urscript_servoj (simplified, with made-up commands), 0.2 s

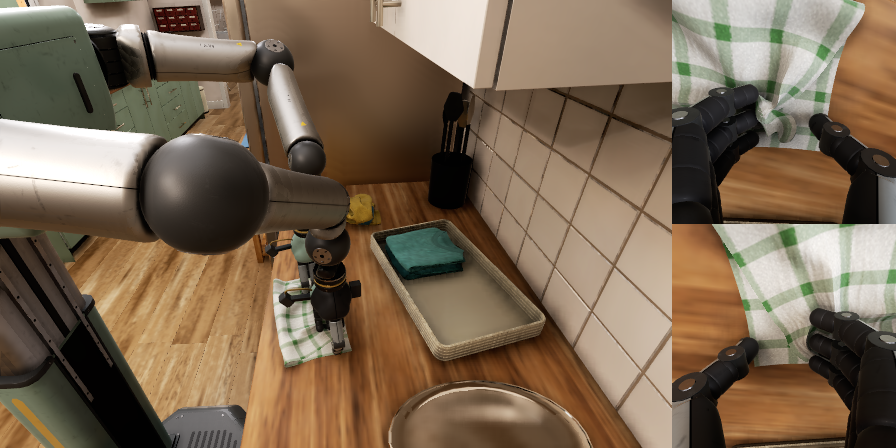R joints 85 9 -119 83 -59 -1 64, 507 -38 931, -1 0 -100, -19 98 0, 43, tips 0 -31 145, 23 30 147, 0 30 147, -23 29 147. L joints 85 26 -118 100 -61 -9 88, 458 128 933, -1 0 -100, -25 97 0, 43, tips 0 31 145, 23 -30 147, 0 -30 147, -23 -30 147. Torso joints 916. Base. Camera 524 -529 1524, 0 84 -55, 100 -3 -4
right: servoj([1.4866, 0.1658, -2.0818, 1.4515, -1.0377, -0.0192, 1.1106])
right: rq_move(167)
right: set_thumb([0.000, -0.031, 0.145])
right: set_index([0.023, 0.030, 0.147])
right: set_middle([0.000, 0.030, 0.147])
right: set_ring([-0.023, 0.029, 0.147])
left: servoj([1.4780, 0.4498, -2.0658, 1.7517, -1.0606, -0.1656, 1.5285])
left: rq_move(167)
left: set_thumb([0.000, 0.031, 0.145])
left: set_index([0.023, -0.030, 0.147])
left: set_middle([0.000, -0.030, 0.147])
left: set_ring([-0.023, -0.030, 0.147])
set_torso([0.916])
set_base([0.000, 0.000, 0.0000])

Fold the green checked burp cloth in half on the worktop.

right: servoj([1.4878, 0.1716, -2.0827, 1.4539, -1.0367, -0.0191, 1.1069])
right: rq_move(166)
right: set_thumb([0.000, -0.032, 0.145])
right: set_middle([0.000, 0.030, 0.146])
right: set_ring([-0.023, 0.030, 0.147])
left: servoj([1.4773, 0.4551, -2.0676, 1.7511, -1.0582, -0.1662, 1.5226])
left: rq_move(166)
left: set_thumb([0.000, 0.032, 0.145])
left: set_middle([0.000, -0.031, 0.146])
set_base([0.000, 0.000, -0.0002])
